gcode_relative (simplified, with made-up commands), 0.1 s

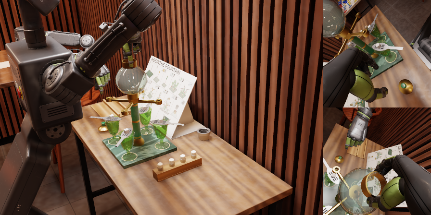R 366 40 392, -1 0 -100, 32 95 0, 51, tips 13 13 124, 24 79 125, 6 78 126, -10 41 57, -21 41 52. L 299 277 214, 0 0 -100, 0 100 0, 30, tips 15 -16 125, 15 -78 126, 7 -44 74, -10 -40 66, -21 -39 60. Base. Camera -186 -1270 858, 42 80 -43, 87 -49 -7

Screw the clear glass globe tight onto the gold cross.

T1 G91 G1 X0.4 Y-0.3 Z0.5 A0.1 B0.1 C-9.8 S36.4
